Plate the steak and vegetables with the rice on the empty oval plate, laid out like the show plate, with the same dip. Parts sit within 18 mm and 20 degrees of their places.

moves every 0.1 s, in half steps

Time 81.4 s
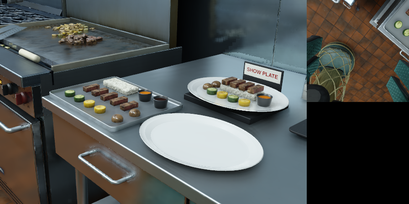C522 R389544550500600500588500453112e381388481

hold
B500500495
B500500483
B500500468
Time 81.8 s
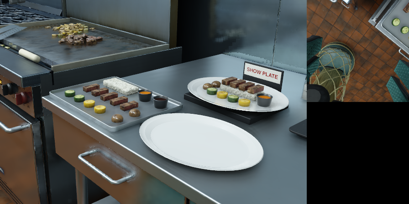C522 R393544546500600499586500450112e382388479

R503498497 B500500454
R503498495 B500500442
B500500435
B500500431
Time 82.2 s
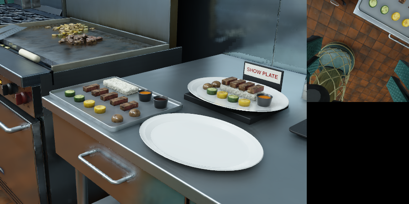C522 R412544523500600500576500435112e388388461

R498500499 B500500433
B500500440
B500500449
B500500463
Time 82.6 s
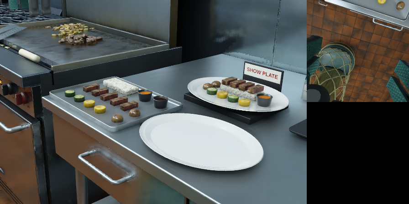C522 R426544499500600500564500423112e392388441

R499500504 B500500478
R498500506
R497500505
hold
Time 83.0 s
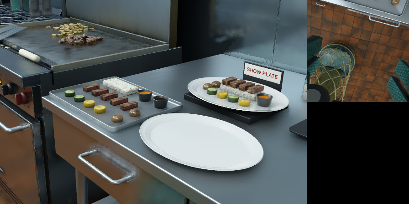C522 R427545496500600500562500421112e392388437

hold
hold
hold
hold
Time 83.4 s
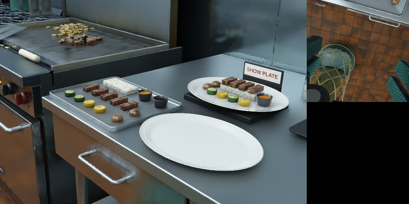C522 R427544496500600500562500421112e392388437

R516510502500500500460
R534522503500500500460
R554536506500500500460
R568546507500500500460
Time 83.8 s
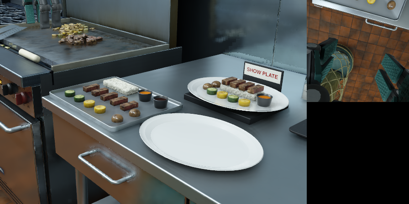C522 R436550497500600500562500421072e398392439

R577552507500498500468
R577554507
R575558505
R573558506
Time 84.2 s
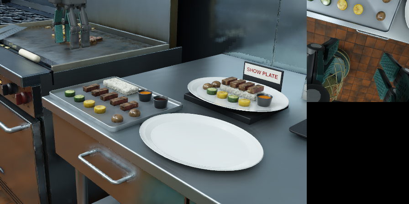C522 R453563498499600499562500422071e411405442

R570562508501498498500
R568566507
R564568506
R561572505
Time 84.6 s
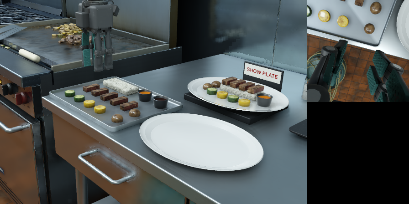C522 R468577500499600499563500422047e424419446

R550576505501498498500e548572513
R538576504e540566512
R522564502
R508546502
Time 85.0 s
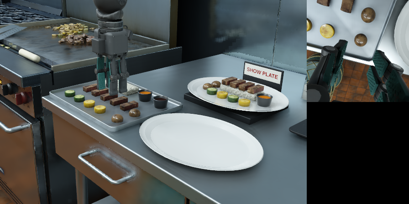C522 R475593500499600499564500423047e433434449

R501522502
R498506499
hold
hold
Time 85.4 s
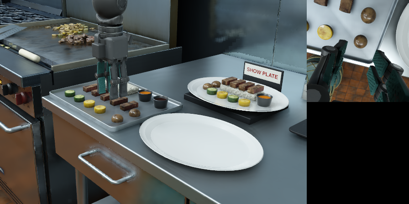C522 R475595500500600499564500423047e433436450

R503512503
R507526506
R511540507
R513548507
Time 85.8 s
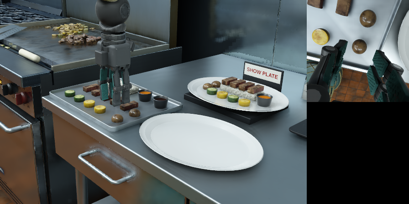C522 R477601501500600499564500423047e435441452

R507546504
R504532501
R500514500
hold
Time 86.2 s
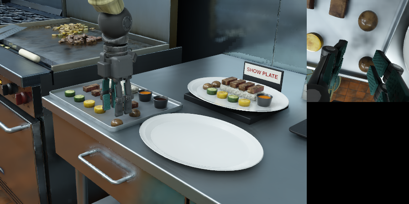C522 R478607501500600499564500423047e437447454

hold
R500500500
R501500502500500500496
R510500511
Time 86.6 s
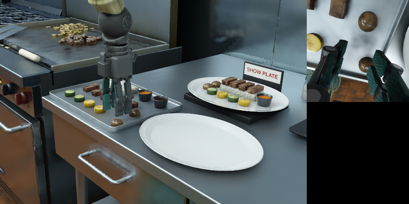C522 R478607502500600500564500423043e437447454

R524498521
R537498532500498500500
R545498541
R539500535
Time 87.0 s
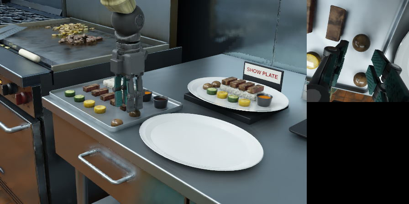C522 R487607509500600499564500424043e439452455

R528498526
R513498514
R503498505502498499500
hold
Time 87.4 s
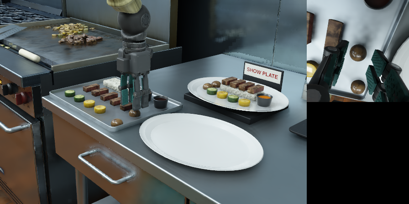C522 R490607511500600500565500424043e440455456

hold
R499514502
R499526502
R500528500
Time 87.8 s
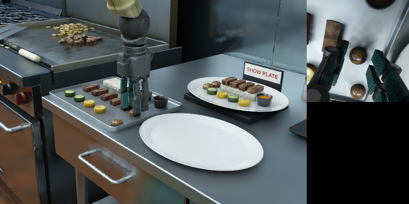C522 R490611512500600500565500424043e440457456

R500524500
R498516499
R498506499
hold
R498500499500500500487
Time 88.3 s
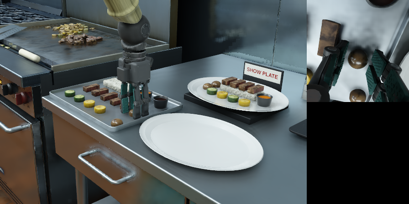C522 R490614512500600500565500424043e441460457

hold
hold
hold
R499498502
hold
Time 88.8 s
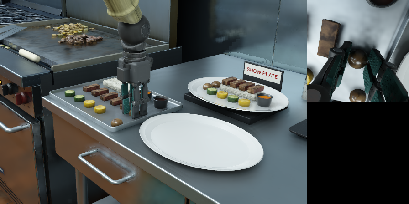C522 R490614512500600500565500424032e441460457

hold
hold
R501480498
R505460495
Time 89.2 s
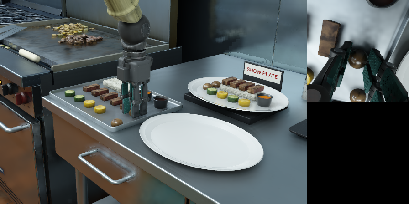C522 R490612511500600500565500424031e441459457

R525452484e506474470
R548462467e517490457
R572476453e526506449
R587490442e530520446
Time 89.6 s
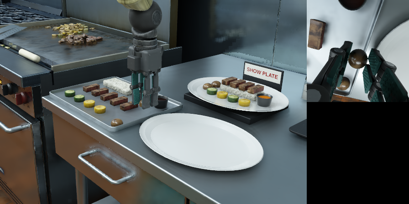C522 R500604505500600500565500424031e443456448

R590500439e534536449
R584506445e530542454
R563516456e522540471
R542520472e514534485
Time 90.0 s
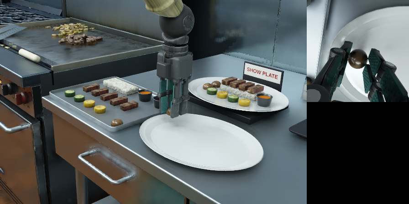C522 R518605493499600500565501424031e450464439

R520516487e508522494
Re502506499
hold
hold
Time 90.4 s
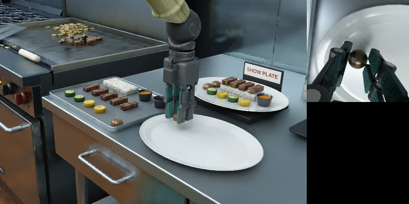C522 R520608491500600500565500424031e451467437

hold
hold
R498510499
R498520501
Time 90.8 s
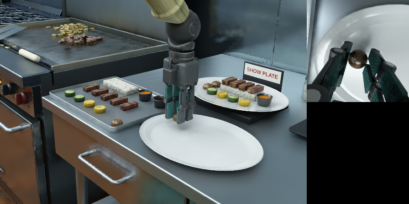C522 R520608491500600500565500424031e451468438

R498524501
R499520502
R500512500
R498504499500500500508
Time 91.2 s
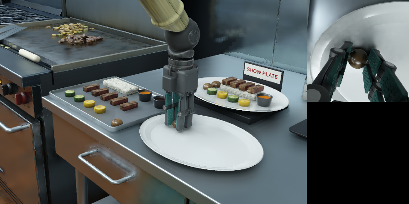C522 R520613491500600500565500424031e451471439

hold
hold
hold
hold
hold
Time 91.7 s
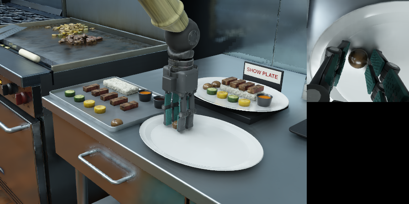C522 R520613491500600500565500424039e451471439

R498478501
R490458506500500500505
R465452516
R437462529
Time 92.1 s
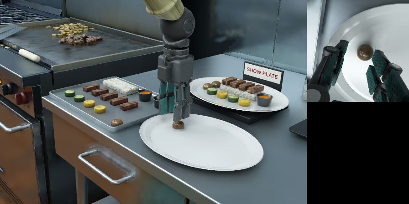C522 R515605493500600501565500424044e450464439

R415476540
R404488545
R402496545e468460543
R402498545e466464545
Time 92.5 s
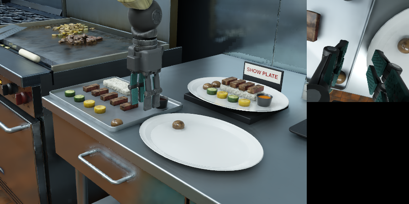C522 R494603503500600500565500424044e443453447

R397500546e462466550
R401500547e462470552
R401504547e459476554
R406508544e459482554
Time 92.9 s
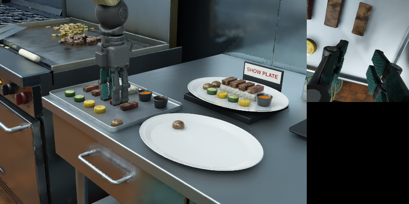C522 R473604514500600500565500424044e434446459

R426516532e470496544
R453522521e484506531
R477516509e494508515
R493506502e499504504
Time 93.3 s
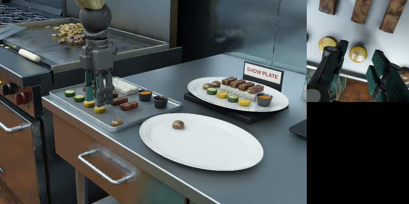C522 R464607518500600500565500424044e429446467

Re502502499
hold
R500502500
R500514500
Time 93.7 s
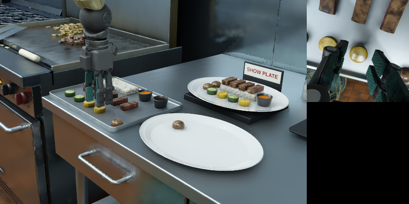C522 R464608518500600500565500424044e429446467

R502524501
R502528501
R500526500
R498516499
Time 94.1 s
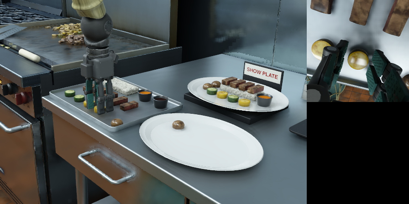C522 R464614518500600500565500424044e431451469

R500506500
hold
hold
R500500500500500500487
hold
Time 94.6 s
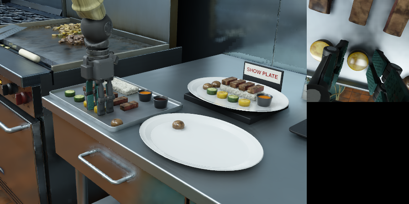C522 R464614518500600500565500424042e431451469

hold
hold
hold
hold
R500480500
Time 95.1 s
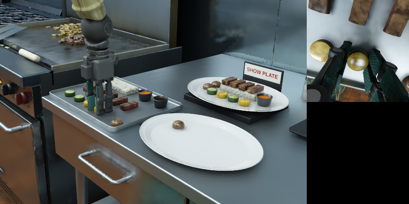C522 R464614518500600500565500424033e431452469

R503462497
R517456482
R534462463
R557472449
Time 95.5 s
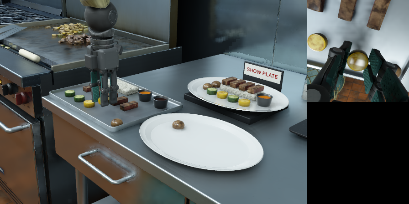C522 R470605512500600500565500424033e431445463

R570486437e537500435
R573496434e540508434
R573498432e537512437
R571498434e534514439
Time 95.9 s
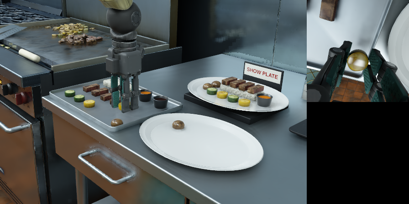C522 R486604497499600500565501424033e439446449

R571500432e532516438
R571500432e530518440
R574500430e528520441
R571498434e525520442
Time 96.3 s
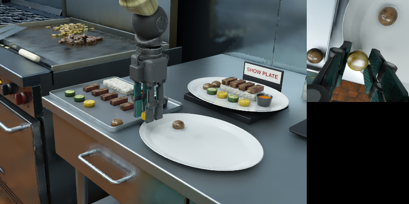C522 R502604482499600500565501424033e446450435

R571498434e525522444
R571498434e522524446
R571498434e520526445
R571500434e519530449
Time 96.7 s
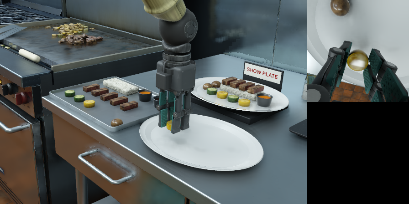C522 R517604467499600500565501424033e451456422

R573500434e519534449
R568504435
R564510438
R546516456
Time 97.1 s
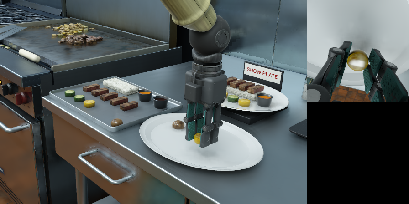C522 R532606453499600500565501424033e455464412

R530520473499500498500
R514514487
hold
hold
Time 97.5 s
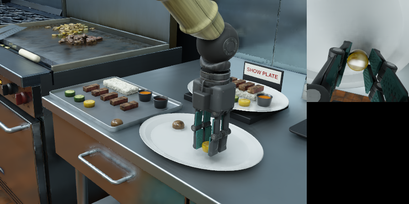C522 R535608450500600500565500424033e456469410

hold
hold
hold
R499498502
